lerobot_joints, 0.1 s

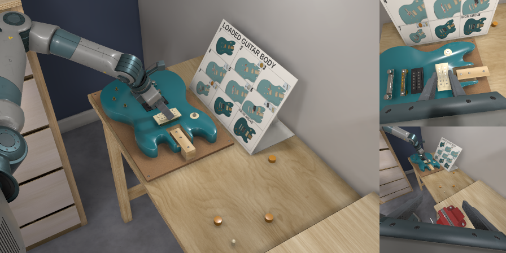R joints 75 37 -37 115 -79 86 -1, 551 -69 368, 14 73 -67, 98 -21 -3, 128. L joints 52 104 -68 117 -112 54 53, 447 670 94, 41 22 -89, 47 -88 0, 35. Torso joints 696. Base. Camera 491 -440 1101, 2 72 -70, 100 -4 -1
{"right_j1.pos": 75.1, "right_j2.pos": 36.8, "right_j3.pos": -37.4, "right_j4.pos": 114.6, "right_j5.pos": -79.4, "right_j6.pos": 86.4, "right_j7.pos": -1.1, "right_grip.pos": 100, "left_j1.pos": 51.9, "left_j2.pos": 103.9, "left_j3.pos": -68.0, "left_j4.pos": 117.1, "left_j5.pos": -112.4, "left_j6.pos": 53.9, "left_j7.pos": 53.3, "left_grip.pos": 27, "t1.pos": 695.6, "forward.pos": 0.0, "left.pos": 0.0, "turn_left.pos": 0.0}

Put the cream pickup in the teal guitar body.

{"right_j1.pos": 75.1, "right_j2.pos": 36.8, "right_j3.pos": -37.4, "right_j4.pos": 114.5, "right_j5.pos": -79.4, "right_j6.pos": 86.4, "right_j7.pos": -1.1, "right_grip.pos": 100, "left_j1.pos": 51.6, "left_j2.pos": 103.6, "left_j3.pos": -68.7, "left_j4.pos": 117.0, "left_j5.pos": -113.3, "left_j6.pos": 53.1, "left_j7.pos": 54.0, "left_grip.pos": 20, "t1.pos": 695.6, "forward.pos": -0.1, "left.pos": -0.1, "turn_left.pos": 0.0}
